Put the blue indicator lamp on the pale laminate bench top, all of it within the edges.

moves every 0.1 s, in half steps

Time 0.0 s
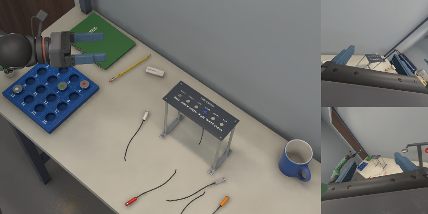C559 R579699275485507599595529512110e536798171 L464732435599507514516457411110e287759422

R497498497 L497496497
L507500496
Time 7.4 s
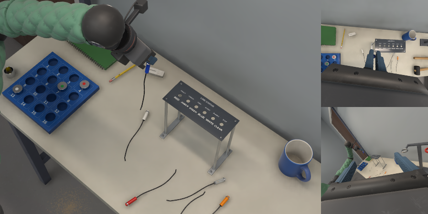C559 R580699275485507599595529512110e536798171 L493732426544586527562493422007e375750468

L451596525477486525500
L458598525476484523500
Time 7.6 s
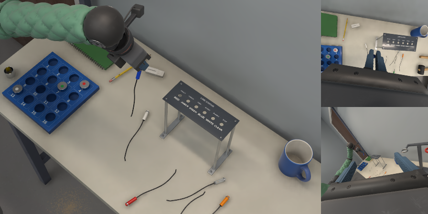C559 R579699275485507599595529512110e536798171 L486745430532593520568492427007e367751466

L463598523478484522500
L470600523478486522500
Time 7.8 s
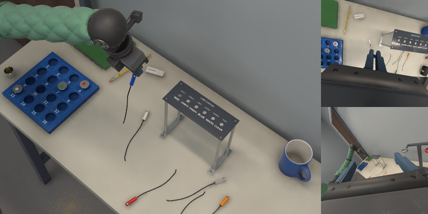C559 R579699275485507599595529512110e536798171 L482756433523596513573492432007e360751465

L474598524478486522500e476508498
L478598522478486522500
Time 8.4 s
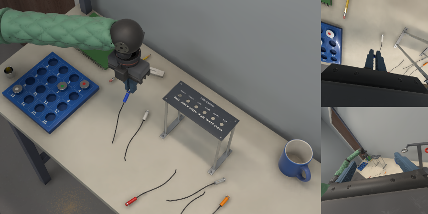C559 R580699275485507599595529512110e535798171 L477789441499600491584496446007e353752464

L498594524481488519500
L501582523487492513500
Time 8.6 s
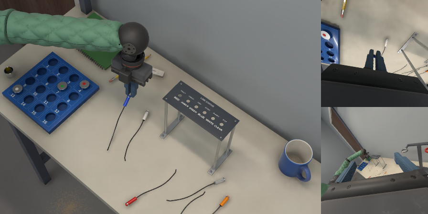C559 R580699275485507599595529512110e535798171 L477797443494599485586498449007e355752464

L503572522492494509500
L503558520495496504500
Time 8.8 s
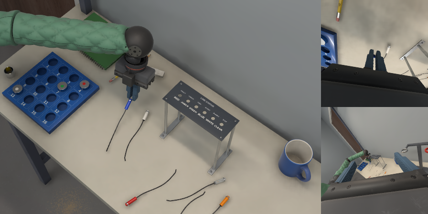C559 R580699275485507599595529512110e535798171 L477808446489597479588500452007e356753464

L504550518499498503500
L504536513
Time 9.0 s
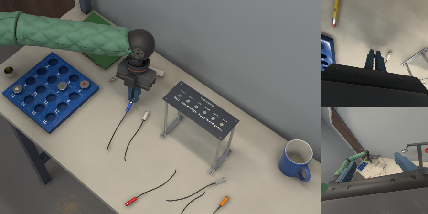C559 R579699275485507599595529512110e535798170 L478814448488597478588500453007e358753465

L505526509
L503512503
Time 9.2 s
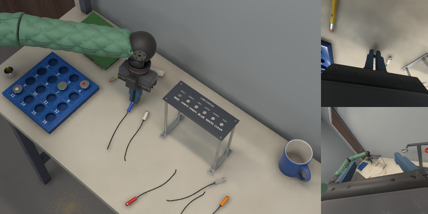C559 R579699275485507599595529512110e535798170 L478817450488597478588501453007e359753465

hold
hold
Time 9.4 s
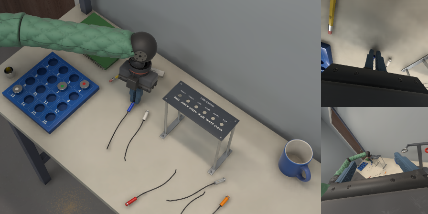C559 R580699275485507599595529512110e535798171 L478818450488597478588501453007e359753465

L499496498499500498518
hold
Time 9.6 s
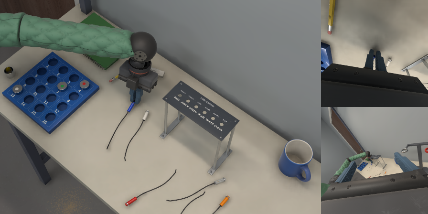C559 R580699275485507599595529512110e535798171 L479818450488597478588500453015e359753465

hold
hold
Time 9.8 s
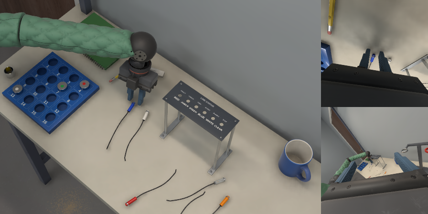C559 R580699275485507599595529512110e535798170 L479818450488597478588500453025e359753465

L497494497
L497482497502500499500
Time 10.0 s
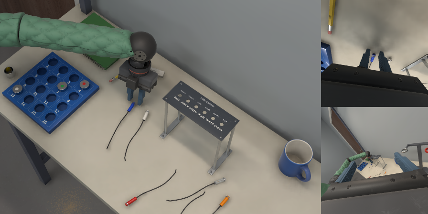C559 R580699275485507599595529512110e535798170 L478818450488597478588500453025e358753465

L499466498504500499512
L499444496511500494500
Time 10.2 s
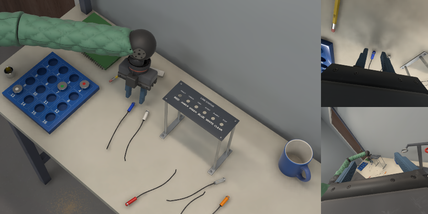C559 R580699275485507599595529512110e535798170 L478815450489597479588500453037e358753465

L496428493518500490523
L492420490523500488500e489504499
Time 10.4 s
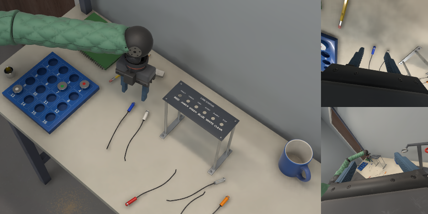C559 R580699275485507599595529512110e535798171 L478806449493599487588500453060e356752464

L490418484527500487519
L490420478525500485500
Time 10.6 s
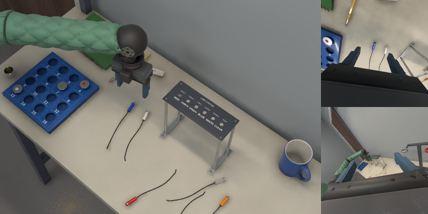C559 R579699275485507599595529512110e535798170 L477797447498600498588500453077e353753463

L485428474520500489500
L485444475513500494500
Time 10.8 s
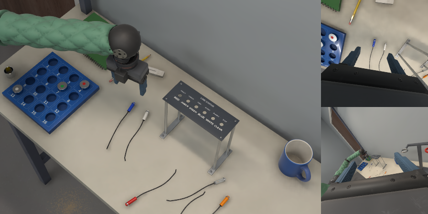C559 R579699275485507599595529512110e535798171 L476792445502600503588500453077e351752463

L489462480506500498500
L494480489502500499500
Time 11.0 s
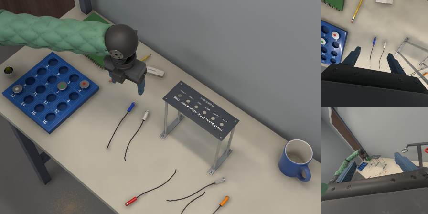C559 R579699275485507599595529512110e535798171 L475787443503600506588500453077e350752463

L498492494500500500503
L499496498500500500500
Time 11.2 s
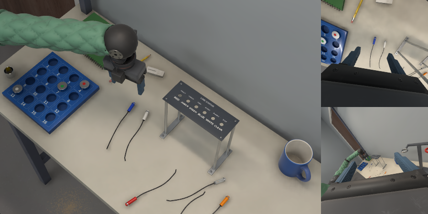C559 R580699275485507599595529512110e536798171 L475787443503600506588500453077e350752463

hold
hold
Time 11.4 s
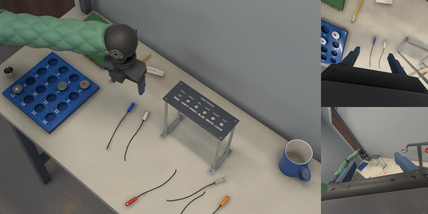C559 R580699275485507599595529512110e536798171 L475787443503600506588500453080e350752463

R497498497
hold
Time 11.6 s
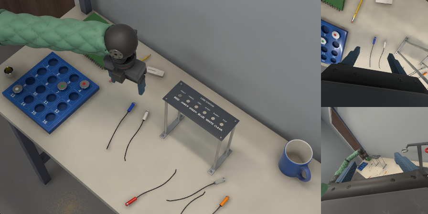C559 R579699275485507599595529512110e535798171 L475787443503600506588500453080e350752463

hold
hold
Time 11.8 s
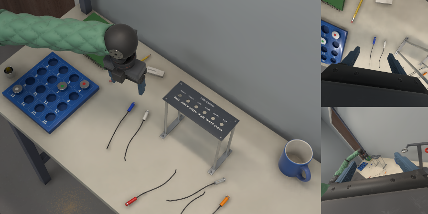C559 R579699275485507599595529512110e535798171 L475787443503600506588500453080e350752463

hold
hold
